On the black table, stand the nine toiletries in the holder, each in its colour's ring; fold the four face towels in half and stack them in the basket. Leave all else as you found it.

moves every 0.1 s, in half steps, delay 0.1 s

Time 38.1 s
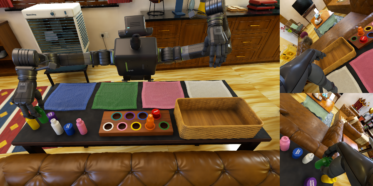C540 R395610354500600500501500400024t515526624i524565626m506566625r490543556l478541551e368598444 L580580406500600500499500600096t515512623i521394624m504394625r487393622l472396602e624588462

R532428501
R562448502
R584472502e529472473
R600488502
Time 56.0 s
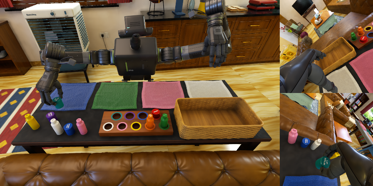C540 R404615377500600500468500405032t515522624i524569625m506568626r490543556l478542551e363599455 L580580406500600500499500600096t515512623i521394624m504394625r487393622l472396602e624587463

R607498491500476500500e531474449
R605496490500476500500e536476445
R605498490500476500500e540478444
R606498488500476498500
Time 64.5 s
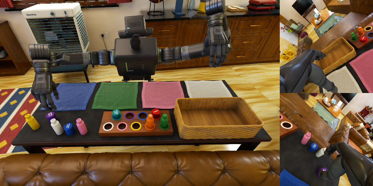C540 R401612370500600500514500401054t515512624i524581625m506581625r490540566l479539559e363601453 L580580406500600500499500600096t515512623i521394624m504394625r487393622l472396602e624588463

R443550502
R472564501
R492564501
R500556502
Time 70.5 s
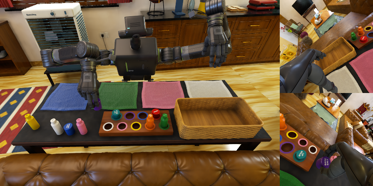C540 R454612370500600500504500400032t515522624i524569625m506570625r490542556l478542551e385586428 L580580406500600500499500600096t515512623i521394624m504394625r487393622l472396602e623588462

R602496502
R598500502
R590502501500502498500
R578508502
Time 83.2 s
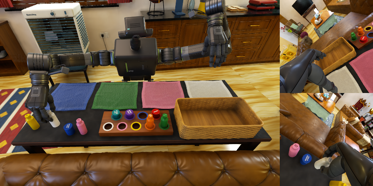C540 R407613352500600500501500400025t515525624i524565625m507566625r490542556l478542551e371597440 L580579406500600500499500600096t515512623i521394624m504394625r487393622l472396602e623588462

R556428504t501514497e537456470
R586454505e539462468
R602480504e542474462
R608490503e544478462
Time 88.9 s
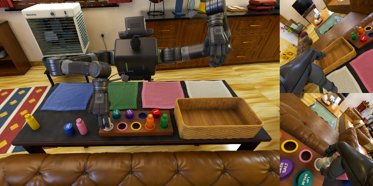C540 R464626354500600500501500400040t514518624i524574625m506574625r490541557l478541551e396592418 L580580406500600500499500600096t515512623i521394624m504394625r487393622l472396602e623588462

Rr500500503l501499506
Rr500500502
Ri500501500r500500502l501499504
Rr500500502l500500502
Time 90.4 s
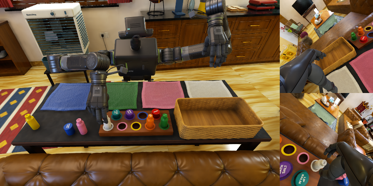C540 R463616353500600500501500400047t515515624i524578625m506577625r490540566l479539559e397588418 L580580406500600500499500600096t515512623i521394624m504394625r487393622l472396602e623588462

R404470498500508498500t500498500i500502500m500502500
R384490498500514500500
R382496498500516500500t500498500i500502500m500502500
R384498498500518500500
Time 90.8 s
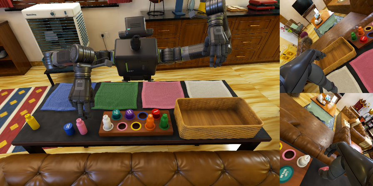C540 R447609353500600500496500400051t515514624i524580625m506580625r490540566l479539559e389587424 L580580406500600500499500600096t515512623i521394624m504394625r487393622l472396602e623588462

R386502499500516500500
R400526500500512500500e456522538
R424554500500508500500
R458576500
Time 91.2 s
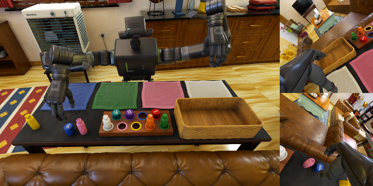C540 R425610352500600500485500401053t515513624i523581625m506581625r490540566l479539559e379591432 L580579406500600500499500600096t515512623i521394624m504394625r487393622l472396602e623588462

R484582500
R498574502
R500558502
R500542502
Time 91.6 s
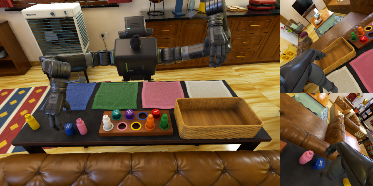C540 R419626352500600500483500401053t515513624i523581625m506581625r490540566l479539559e374598436 L580580406500600500499500600096t515512623i521394624m504394625r487393622l472396602e623588462

R502530502
R500516502
hold
R500498502
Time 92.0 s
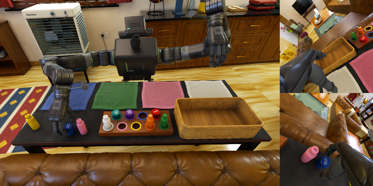C540 R419633352500600500483500401053t515513624i523581625m506581625r490540566l479539559e373601436 L580579406500600500499500600096t515512623i521394624m504394625r487393622l472396602e623588462

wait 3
Rt500504500i500497500m500497500
Rt500506500i500495500m500495500
Ri500495500m500495500
Rt500504500i500495500m500495500
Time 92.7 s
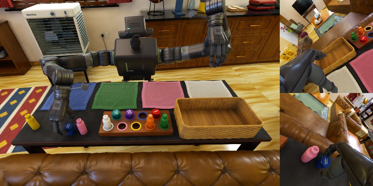C540 R419633352500600500483500401046t515517624i523577625m506577625r490540566l479539559e373601436 L580580406500600500499500600096t515512623i521394624m504394625r487393622l472396602e623588462

Rt500504500i500495500m500495500
Rt500504500i500495500m500495500
Rt500504500i500495500m500495500
Rt500504500i500495500m500495500
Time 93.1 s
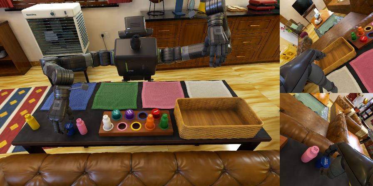C540 R419633352500600500483500401036t515521624i524571625m506572625r490540566l479539559e373601436 L580580406500600500499500600096t515512623i521394624m504394625r487393622l472396602e623588462

Rt500502500i500499500m500499500
Rt500508498i500497499m500497498r500500498l500500499
Rt501514497i499495499m500495498r500500497l501500497
Rt501515497i499494499m500494498r500500497
Ri499492498m500492498r500500497l501501497
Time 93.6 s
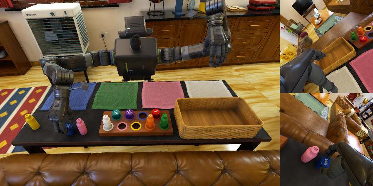C540 R419633352500600500483500401033t515522624i524570625m506570625r490540564l479539558e373601436 L580580406500600500499500600096t515512623i521394624m504394625r487393622l472396602e623588462

Rt501514497r500500497
Rr500500497l500500498
Rr500500497l500500498
hold
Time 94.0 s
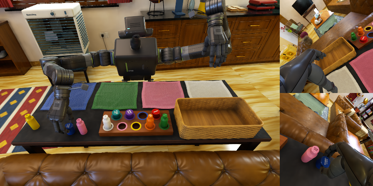C540 R419633352500600500483500401031t515523624i524569625m507569625r490540561l479540555e373601436 L580580406500600500499500600096t515512623i521394624m504394625r487393622l472396602e623588462

Rr500501498l500501498
R500492502
R500484502
R500472502r500501498l500501498
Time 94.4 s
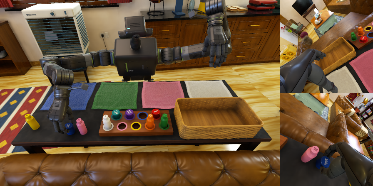C540 R419633352500600500483500401031t515523624i524569625m507569625r490541558l479541552e373601436 L580580406500600500499500600096t515512623i521394624m504394625r487393622l472396602e623588462

R500462502
R500452502
R500442502r499502499
R500432500e515466491
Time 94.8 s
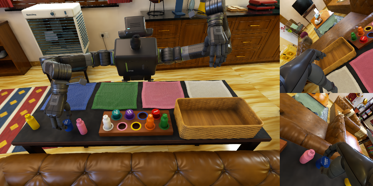C540 R419625352500600500483500401031t515523624i524569625m507569625r490542556l478542551e374599436 L580580406500600500499500600096t515512623i521394624m504394625r487393622l472396602e623588462

R500424502
R510418505
R529414509
R557432514
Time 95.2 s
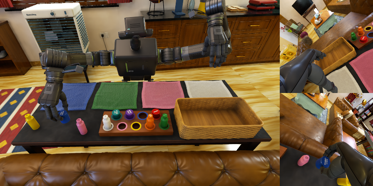C540 R420610352500600500483500401031t515523624i524569625m507569625r490543556l478542551e377592434 L580579406500600500499500600096t515512623i521394624m504394625r487393622l472396602e623588462

R585462518500502502500
R602486522500504502500
R608496523500506500500
R608496525500508500500
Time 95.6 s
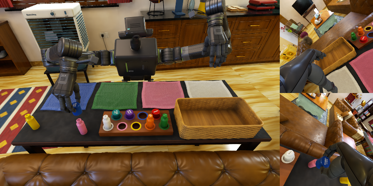C540 R437604356500600500482500402031t515523624i524569625m507569625r490543556l478542551e385586429 L580580406500600500499500600096t515512623i521394624m504394625r487393622l472396602e623588462

R610498525500508500500
R608498525500508500500e570470467
R608498525500506498500
R608498525500506498500
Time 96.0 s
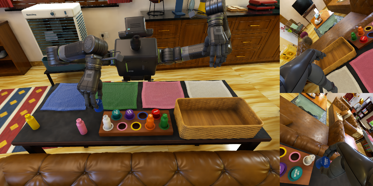C540 R459604360499600500476500403031t515523624i524569625m507569625r490543556l478542551e397581422 L580580406500600500499500600096t515512623i521394624m504394625r487393622l472396602e623588462

R608498525500508498500
R606496525498508500500
R604496524498506500500
R602500524500504500500
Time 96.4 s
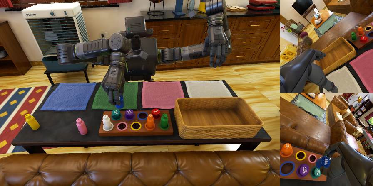C540 R481603365500600500472500404031t515523624i524569625m507569625r490543556l478542551e414576416 L580580406500600500499500600096t515512623i521394624m504394625r487393622l472396602e623588462

R600506524
R586520521500502500500
R563542514
R535558510
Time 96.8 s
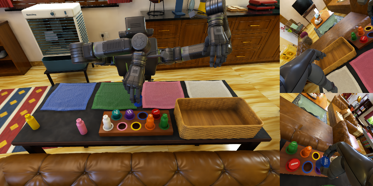C540 R500606369499600500470500405031t515523624i524569625m507569625r490543556l478542551e431574414 L581580406500600500499500600096t515512623i521394624m504394625r487393622l472396602e623588462

R514562505
R502556502
R498548502
R498538502
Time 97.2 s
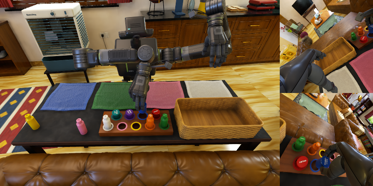C540 R503619369500600500470500405031t515523624i524569625m507569625r490543556l478542551e434578411 L580580406500600500499500600096t515512623i521394624m504394625r487393622l472396602e623588462

R498530502
R498518502
hold
hold
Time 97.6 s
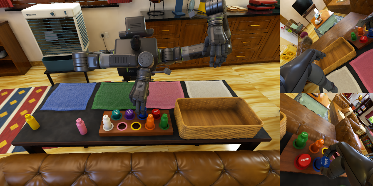C540 R503624370500600500470500405031t515523624i524569625m507569625r490543556l478542551e433582409 L580580406500600500499500600096t515512623i521394624m504394625r487393622l472396602e623588462

hold
R498500502
R498502502
R498506502
R498506504
R498508504
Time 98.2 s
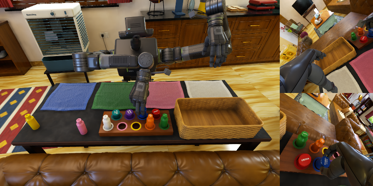C540 R503625369500600500470500405031t515523624i524569625m507569625r490543556l478542551e433582409 L580580406500600500499500600096t515512623i521394624m504394625r487393622l472396602e623588462

R498508502
R498510502
R498508502
R498508502
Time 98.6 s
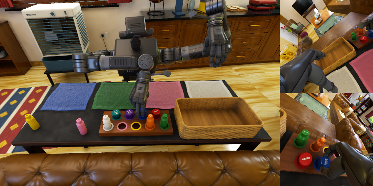C540 R503627370500600500470500405031t515523624i524569625m507569625r490543556l478542551e433583409 L580580406500600500499500600096t515512623i521394624m504394625r487393622l472396602e623588462

R498506502
R498508502
R498508502
R500508502
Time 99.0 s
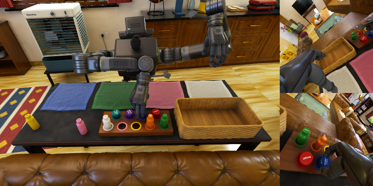C540 R503629370500600500470500405031t515523624i524569625m507569625r490543556l478542551e432584408 L580580406500600500499500600096t515512623i521394624m504394625r487393622l472396602e623588462

R500506502
R500506502
R498496502
hold
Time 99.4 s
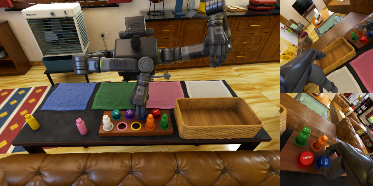C540 R503630370500600500470500405031t515523624i524569625m507569625r490543556l478542551e433585408 L580579406500600500499500600096t515512623i521394624m504394625r487393622l472396602e623588462

hold
hold
hold
hold
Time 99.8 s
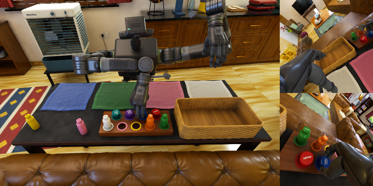C540 R503630370500600500470500405031t515523624i524569625m507569625r490543556l478542551e432585408 L580580406500600500499500600096t515512623i521394624m504394625r487393622l472396602e623588462

Rt500507499i500497500m500496499
Rt500501500i500499500m500499500
Rt500499500i500501500m500501500
Rt500499500i500502500m500502500
Rt500499500i500502500m500502500
Rt500498500i500502500m500503500
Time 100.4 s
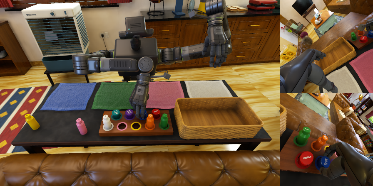C540 R503630370500600500470500405036t515521624i524571626m507572626r490543556l478542551e432584408 L580580406500600500499500600096t515512623i521394624m504394625r487393622l472396602e623588462

Rt500492500i500508500m500508500r500498504l500499503
Rt500493500
Rr500498507l501498506
Rl500499503
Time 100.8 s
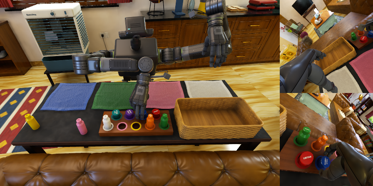C540 R503630370500600500470500405050t515514625i524579626m507579626r490541559l478541553e432584408 L580580406500600500499500600096t515512623i521394624m504394625r487393622l472396602e623588462

Rr500500504
Rr500500502l500500502
Rr500500502
Rr500500502
Rl501500501
Rl501500501
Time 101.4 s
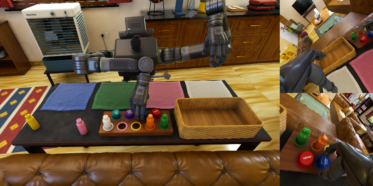C540 R503630370500600500470500405052t515513624i524580626m507580626r490540566l478540558e432584408 L580580406500600500499500600096t515512623i521394624m504394625r487393622l472396602e623588462

hold
Rl500500501
R500490502
R500482502
R498472502
R498466502
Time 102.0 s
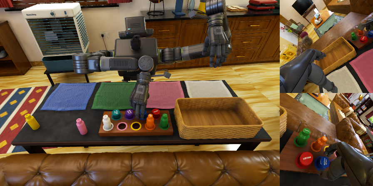C540 R503628370500600500470500405052t515513624i524580626m507580626r490540566l478540559e433584408 L580580406500600500499500600096t515512623i521394624m504394625r487393622l472396602e623588462

R498458502
R498454502
R496446502
R492440501
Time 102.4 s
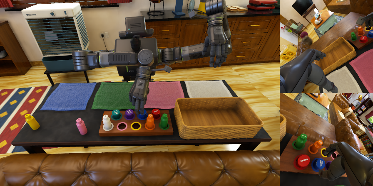C540 R503620370500600500470500405052t515513624i524580626m507580626r490540566l478540559e433580410 L580580406500600500499500600096t515512623i521394624m504394625r487393622l472396602e623588462

R478442502e488462521
R458448500e467460525
R434464497
R416480496
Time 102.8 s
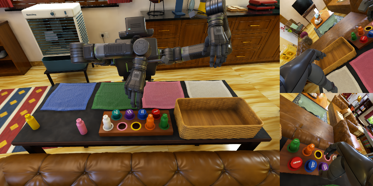C540 R498610369500600500470500405052t515513624i524580626m507580626r490540566l478540559e430574414 L580580406500600500499500600096t515512623i521394624m504394625r487393622l472396602e623588462

R404494492
R400498492t500501500
R394498493
R388498495500498500500
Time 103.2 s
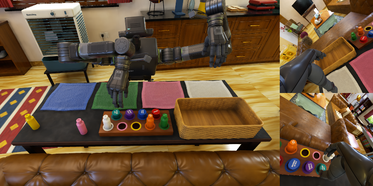C540 R479609368500600500470500405051t515513625i524580626m507580626r490540566l478540559e415574417 L580580406500600500499500600096t515512623i521394624m504394625r487393622l472396602e623588462

R384498494
R384498492500498500500i500499500m500499500
R384498492500498500500
R386498493t500501500e427522545
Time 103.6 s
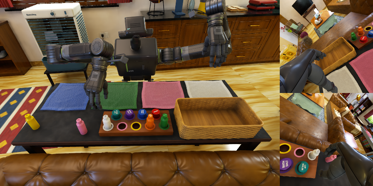C540 R457609366500600500471500404051t515514625i524579626m507579626r490540566l478540559e396579423 L580580406500600500499500600096t515512623i521394624m504394625r487393622l472396602e623588462

R386498493500498500500
R386498495500496500500m500499500
R386500493
R384500492500498500500
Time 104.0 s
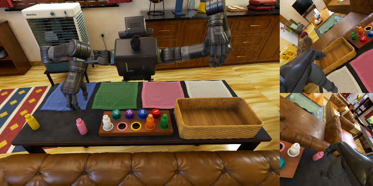C540 R434609364500600500473500404049t515514625i524579626m507579626r490540566l478540559e382584433 L580580406500600500499500600096t515512623i521394624m504394625r487393622l472396602e623588462

R384498492
R386498493500498500500
R388496493
R388498493e472518537
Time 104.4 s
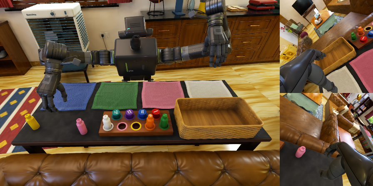C540 R411609362501600500475500403049t515515625i524579626m507578626r490540566l478540559e372591442 L580580406500600500499500600096t515512623i521394624m504394625r487393622l472396602e623588462

R390498493
R396498494
R404498494
R412502495
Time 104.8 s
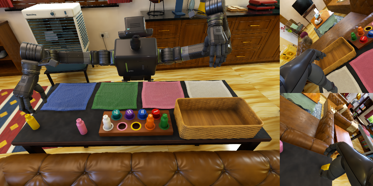C540 R390609361501600500475500403049t515515625i524579626m507578626r490540566l478540559e367594449 L580579406500600500499500600096t515512623i521394624m504394625r487393622l472396602e623588462

R424512496
R436526498
R460542500
R482552500
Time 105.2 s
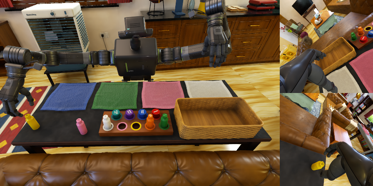C540 R375613360501600500475500403049t515515625i524579626m507578626r490540566l478540559e364598452 L580579406500600500499500600096t515512623i521394624m504394625r487393622l472396602e623588462

R498552502
R500546502
R500540502
R502534502
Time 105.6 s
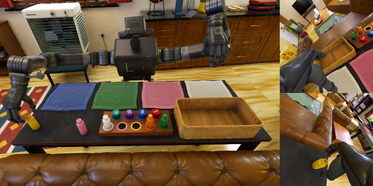C540 R374623359500600500475500403049t515515625i524579626m507578626r490540566l478540559e362602455 L580579406500600500499500600096t515512623i521394624m504394625r487393622l472396602e623588462

R502526502
R502520502
R500512502
hold
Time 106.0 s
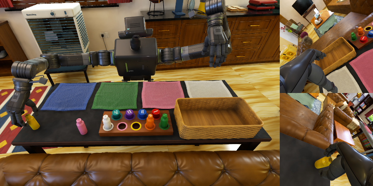C540 R374629360500600500475500403049t515515625i524579626m507578626r490540566l478540559e362604456 L580579406500600500499500600096t515512623i521394624m504394625r487393622l472396602e623588462

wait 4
R502496500
hold
hold
hold
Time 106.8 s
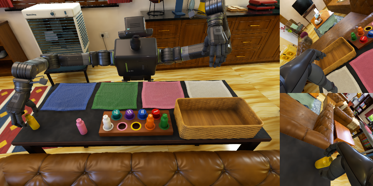C540 R374629359500600500474500403049t515515625i524579626m507578626r490540566l478540559e362604456 L580579406500600500499500600096t515512623i521394624m504394625r487393622l472396602e623588462

Rt500503500i500497500m500496500
Rt500505500i500495500m500494500
Rt500505500i500494500m500494500
Rt500504500i500494500m500494500
Rt500504500i500494500m500494500
